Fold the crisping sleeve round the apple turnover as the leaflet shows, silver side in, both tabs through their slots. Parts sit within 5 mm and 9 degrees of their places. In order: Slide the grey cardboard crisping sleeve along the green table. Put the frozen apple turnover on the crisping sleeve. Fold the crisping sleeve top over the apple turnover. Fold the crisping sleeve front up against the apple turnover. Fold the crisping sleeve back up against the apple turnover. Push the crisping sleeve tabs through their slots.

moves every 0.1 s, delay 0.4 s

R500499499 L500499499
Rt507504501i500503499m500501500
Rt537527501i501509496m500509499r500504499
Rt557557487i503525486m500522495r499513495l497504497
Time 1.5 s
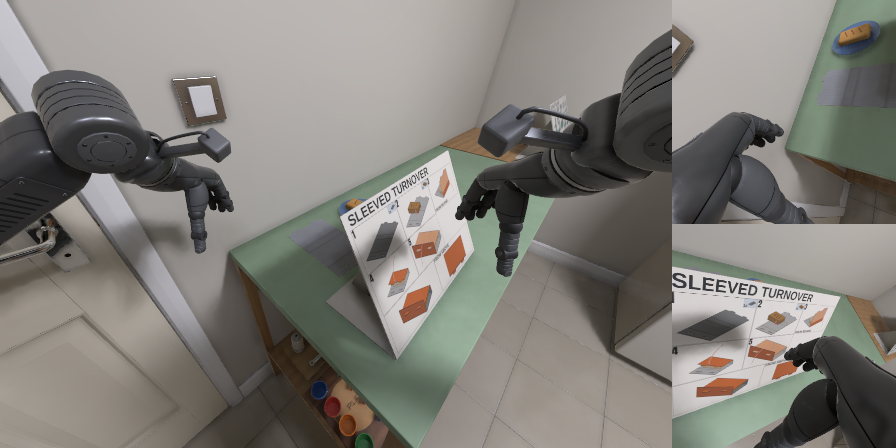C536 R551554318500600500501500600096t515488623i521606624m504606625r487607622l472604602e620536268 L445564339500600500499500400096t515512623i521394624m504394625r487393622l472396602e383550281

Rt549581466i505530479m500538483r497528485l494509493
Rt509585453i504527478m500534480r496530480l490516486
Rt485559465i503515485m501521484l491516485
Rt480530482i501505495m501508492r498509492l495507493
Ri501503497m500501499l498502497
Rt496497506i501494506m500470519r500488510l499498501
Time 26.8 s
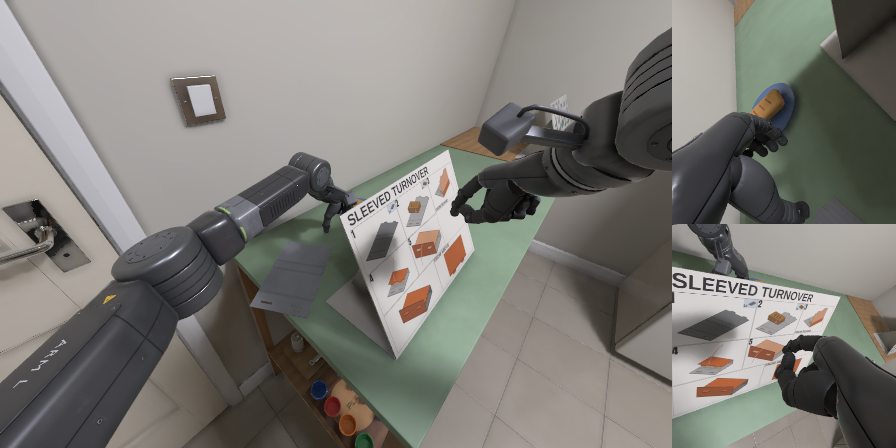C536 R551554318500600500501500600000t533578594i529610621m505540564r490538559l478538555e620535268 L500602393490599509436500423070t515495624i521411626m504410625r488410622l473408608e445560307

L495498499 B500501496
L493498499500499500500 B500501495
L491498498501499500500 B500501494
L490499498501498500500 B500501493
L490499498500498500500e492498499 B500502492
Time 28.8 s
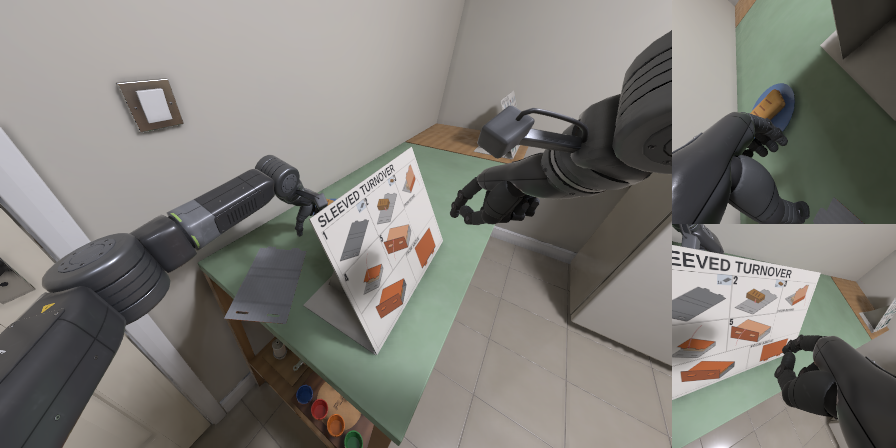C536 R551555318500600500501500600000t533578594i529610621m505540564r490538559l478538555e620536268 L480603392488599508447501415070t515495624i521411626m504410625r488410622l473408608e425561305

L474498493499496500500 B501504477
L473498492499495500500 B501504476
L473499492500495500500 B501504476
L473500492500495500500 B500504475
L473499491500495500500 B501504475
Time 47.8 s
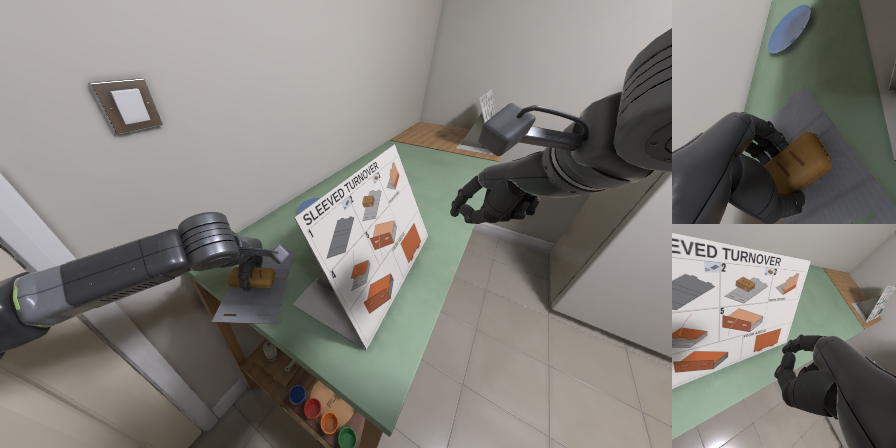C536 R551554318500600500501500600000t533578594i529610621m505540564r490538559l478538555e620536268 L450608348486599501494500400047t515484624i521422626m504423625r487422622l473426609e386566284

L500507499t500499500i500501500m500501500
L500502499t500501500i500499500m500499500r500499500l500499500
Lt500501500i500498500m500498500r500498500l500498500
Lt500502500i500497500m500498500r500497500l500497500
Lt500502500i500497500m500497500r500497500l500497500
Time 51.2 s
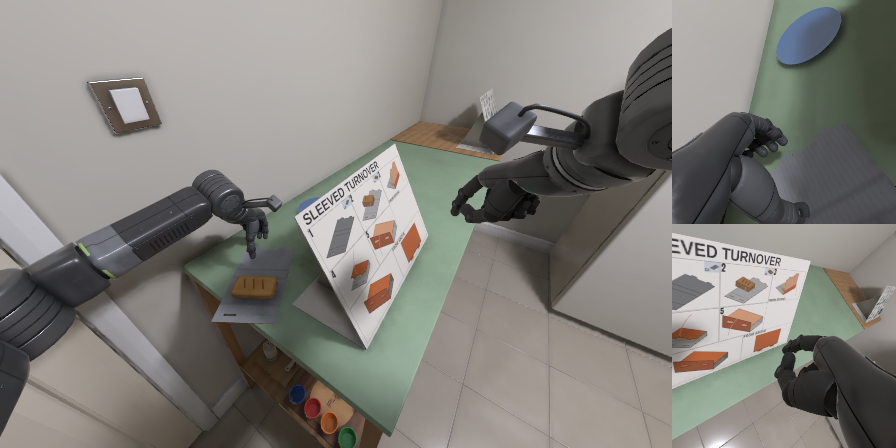C536 R551554318500600500501500600000t533578594i529610621m505540564r490538559l478538555e620535268 L447608381499600490495490401071t515496624i521410626m504410626r487410622l472409609e403565296

hold
L500499499
Lt500501500i500499500m500501499
Lt500504500i498495500m500513497r500507499l500501500
Lt500509500i496490499m501535481r500529490l502519502
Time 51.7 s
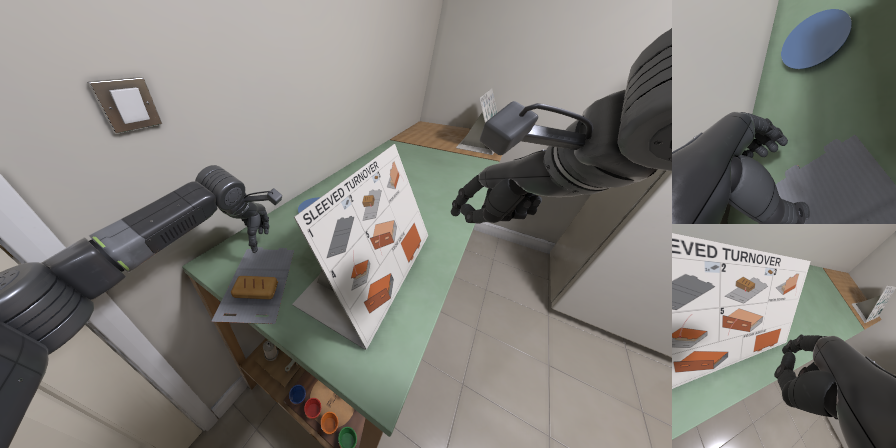C536 R551554318500600500501500600000t533578594i529610621m505540564r490538559l478538555e620535268 L447608382499600491495491401071t515496624i521410626m504410626r487410622l472409609e403566296

Lt500513499i495488498m502541462r502547467l506543490
Lt500512499i496490498m502529459r503539453l507549463
Lr502516460l503528455
Lr501503478l500505467
Lm500501494l500499487
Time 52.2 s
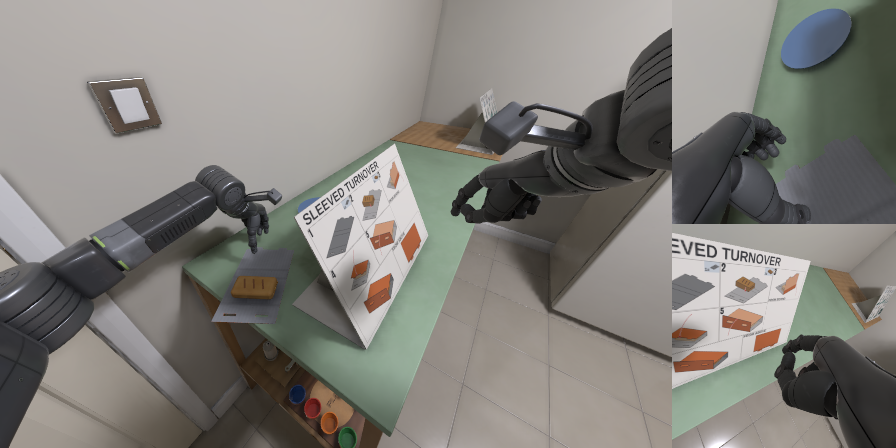C536 R551554318500600500501500600000t533578594i529610621m505540564r490538559l478538555e620535268 L447608382499600491495491401069t515501624i519405626m504428620r487422619l473415610e403566296

Lm500500495r500500498l501500497
Lr500500498l501500498
hold
Lr500500499l500500498
R498498498 Lt500494502i500506502l500500498
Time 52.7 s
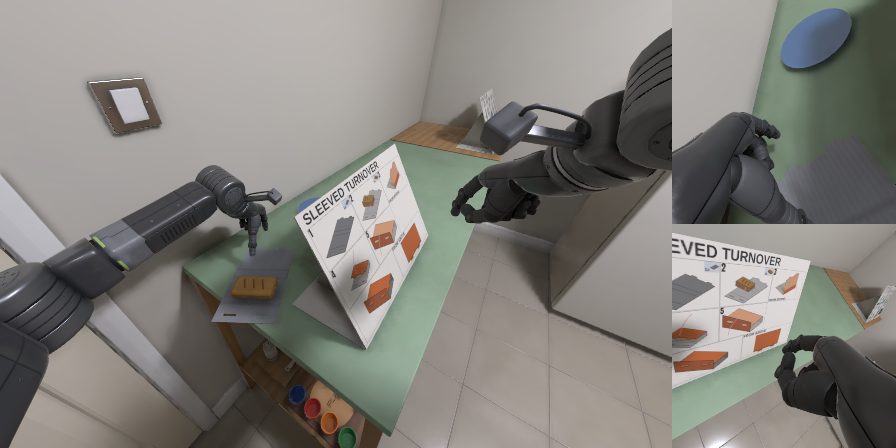C536 R551554318500600500501500600000t533578594i529610621m505540564r490538559l478538555e620535268 L447608382499600491495491401072t515512623i515395624m506457578r490460568l478461564e403566296

R484493493500499500500 L501500499t500488502i500513502e501497501
R465485486500497500500 L502502499499500500500i500516499
R451479482500496500500 L502504499t500490499i500511495
R446478481500496500500e463466523 L502506499498500500500t500492495i500509488
R446480481500496500500e462461516 L502506499t500491490i501511484
R447483482501496500500e460464514 L503504498498500500500t501488483
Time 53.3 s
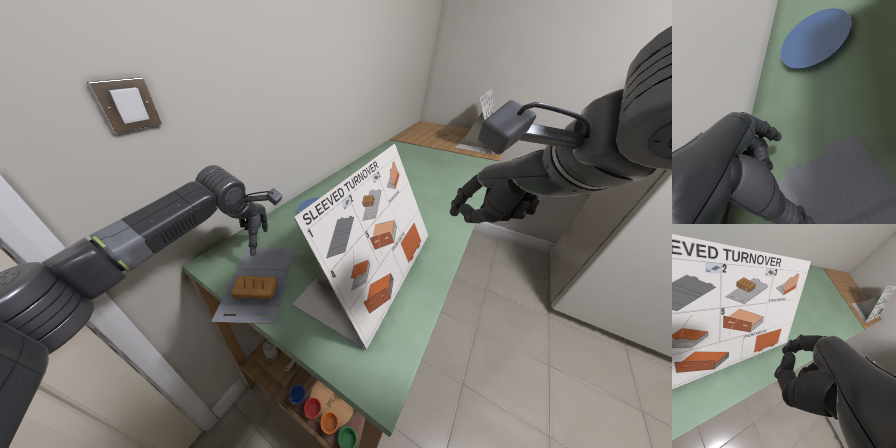C536 R550553317500600500501500600000t533578594i529610621m505540564r490538559l478538555e619534269 L447608382499600491495491401062t515507625i515401626m506457574r490460566l479461560e403565296

R447488484501495500500e459473516 L503504498t501491488
R447492487500494500500e455479517 L503504499499500500500t500495492i500501499
R446496490500493500500 L503504499499500500500t499500501i500502500l500500499
R444499492501492501500 L503504498498500500500t499499501i500503500m500500498r500500498l500500498
R443503493502491501500 L503504498t500500499i500501500m500499500r500499500l501500500
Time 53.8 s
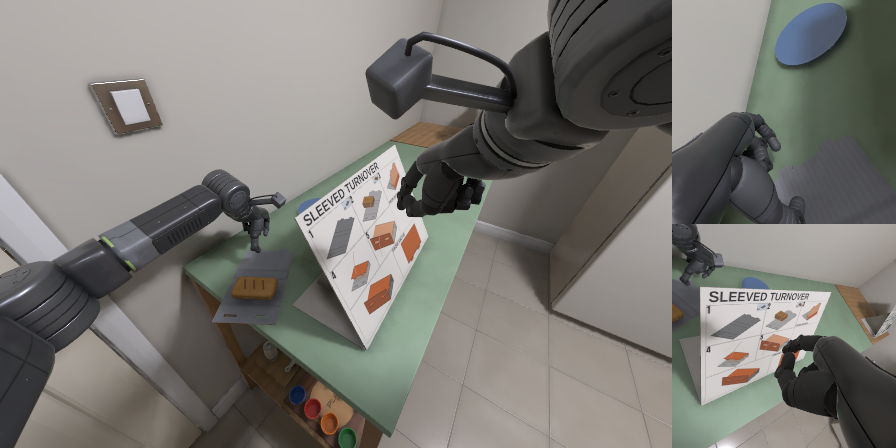C536 R525544309500600500494500600000t533578594i529610621m505540564r490538559l478538555e602519279 L448612382499599488496488401034t516489615i516423609m506457574r490460566l479461560e405566297

R444506494501491501500 L503504499499500500500t501498498i500501499m500500499r500500499l500500499
R446509495501491501500 L504504499499500500500t501499498i500498500m500500501r500500501l500500501
R449512495501492501500 L503504498498500500500
R455518496502493501500 L504504498
R463524497502495501500 L503504498499500500500
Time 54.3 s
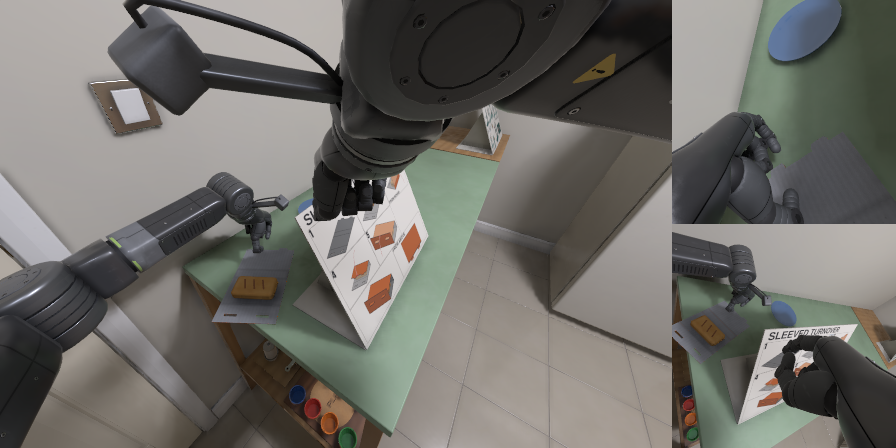C536 R497543305500600501482499598000t533578594i529610621m505540564r490538559l478538555e579511287 L450614381499599485495485401028t515484609i516426607m506457573r490460565l479461559e407567297

R472532498501496501500 L503502499499500500500
R479539499 L502500499
R485545500501499501500
R490549500
R492551500501501501500
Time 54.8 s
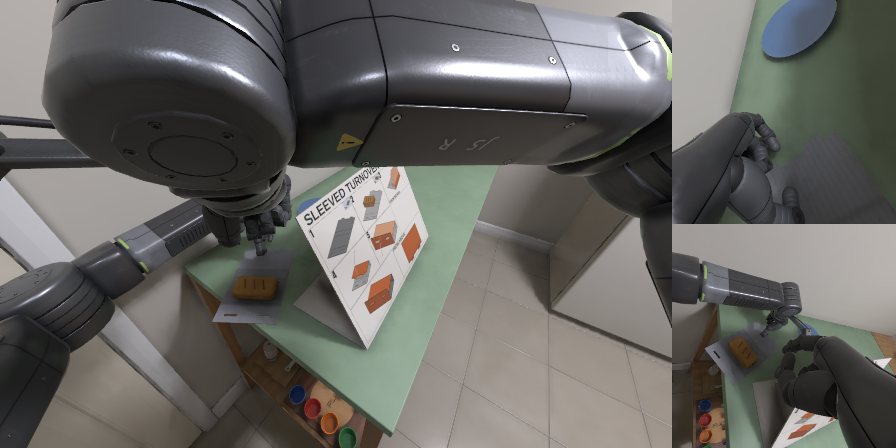C536 R473551304500600503469497595000t533578594i529610621m505540564r490538559l478538555e559511292 L451617381500599483495483402028t516483607i516424607m506457574r490460566l479461560e409568298

R493552500
R493551500e485529511
R492552500e485538512
R492551501501501501500e487552514 L501499499
R492551501e489564513
